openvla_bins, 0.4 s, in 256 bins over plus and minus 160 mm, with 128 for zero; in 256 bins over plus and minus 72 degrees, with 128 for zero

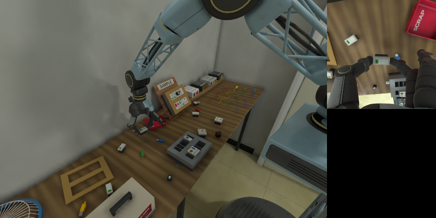R -107 103 821, 1 85 53, 78 -34 52, 42, tips 0 -34 176, 30 103 173, 0 31 178, -30 107 171. Camera 1431, -2 -85 -53

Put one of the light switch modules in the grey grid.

174 136 108 127 74 94 44 128 132 127 128 122 131 128 123 126 128 127 129
